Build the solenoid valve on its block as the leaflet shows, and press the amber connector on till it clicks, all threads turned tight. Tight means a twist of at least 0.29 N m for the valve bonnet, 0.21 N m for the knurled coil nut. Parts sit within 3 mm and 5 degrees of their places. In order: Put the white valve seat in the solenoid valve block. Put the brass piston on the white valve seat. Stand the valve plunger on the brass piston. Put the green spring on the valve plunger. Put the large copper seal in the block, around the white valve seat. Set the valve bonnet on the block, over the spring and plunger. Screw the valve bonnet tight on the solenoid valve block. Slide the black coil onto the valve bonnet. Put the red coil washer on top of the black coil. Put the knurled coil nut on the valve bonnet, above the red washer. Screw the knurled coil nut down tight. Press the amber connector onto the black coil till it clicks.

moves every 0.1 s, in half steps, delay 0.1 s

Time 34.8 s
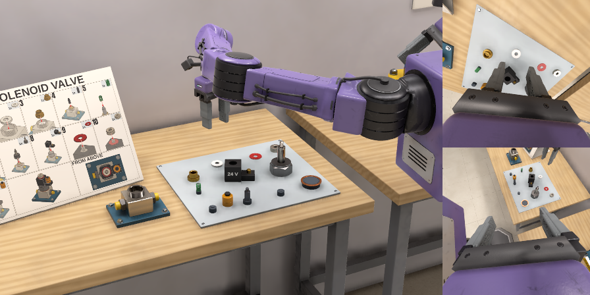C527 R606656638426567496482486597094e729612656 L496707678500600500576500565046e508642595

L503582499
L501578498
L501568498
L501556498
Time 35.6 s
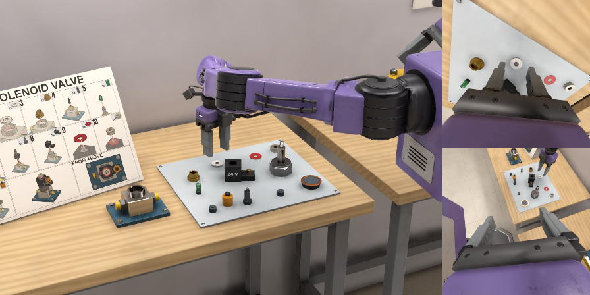C527 R606656638426567496482487597094e729612656 L496727678500600500576500565046e510650598

hold
L500500500
hold
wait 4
L501514498499500497500
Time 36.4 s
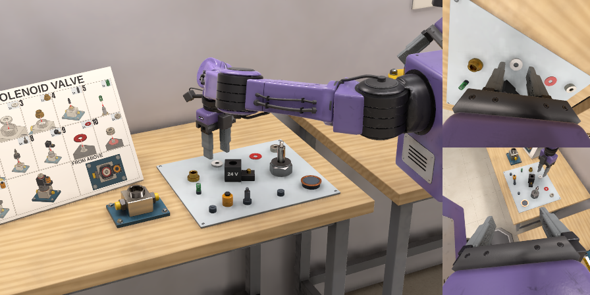C527 R606656638426567496482487597094e729612656 L496728678500600500576500565046e510650598

L501526498
L501536498
L500536500500500500500
L500530500
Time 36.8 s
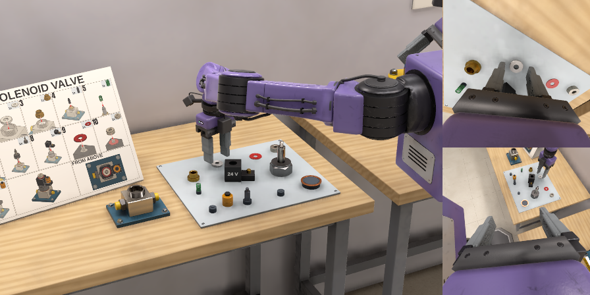C527 R606656638426567496482487598094e729612656 L497733678501600499576500565046e510652599

L500522500
hold
hold
hold
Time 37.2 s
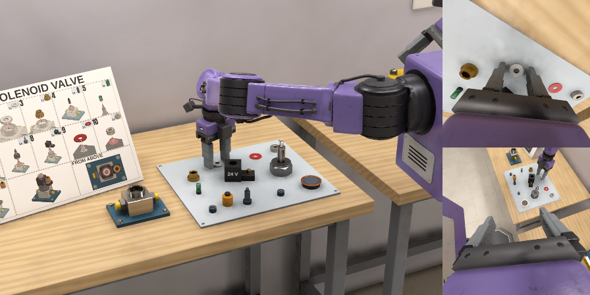C527 R606656638426567496482487597094e729612656 L496735678501600500576500565046e511653600

hold
L500500500500500500482
hold
hold
hold
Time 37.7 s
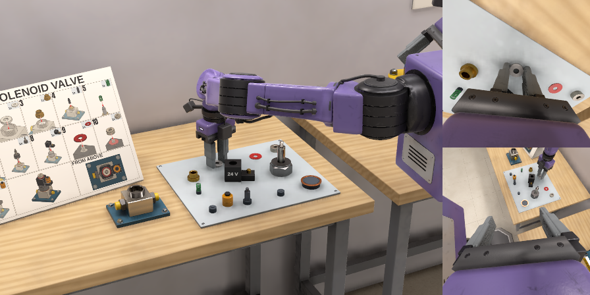C527 R606656638426567496482487597094e729612656 L496736678501600500576500565030e511653600

L500490500
L501474498
L492460488
L475450471500498500500
L452448447500494500500
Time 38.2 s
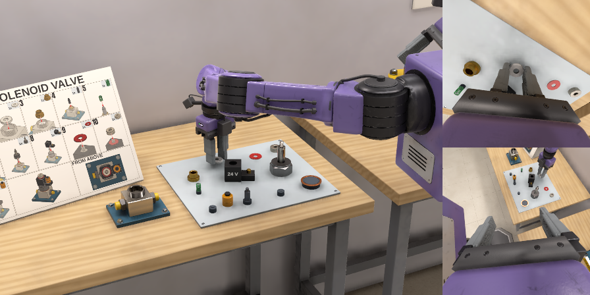C527 R606656638426567496482487598094e729612656 L496732677501600500576500565030e510652599

L431448425500492500500
L419452407500488500500
L411454398500488500500
L408456395498486499500
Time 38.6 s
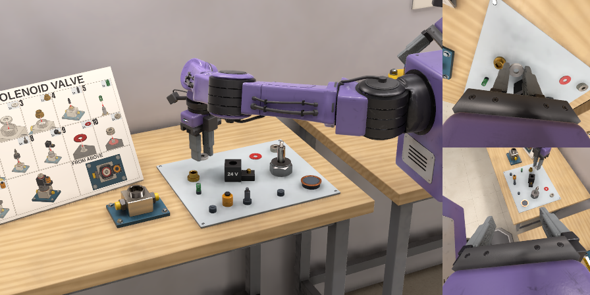C527 R606656638426567496482487597094e729612656 L484723663500600500572500569030e504647585

L407458394498486499500
L407462392498486499500
L405466391500486500500
L407470394500486500500
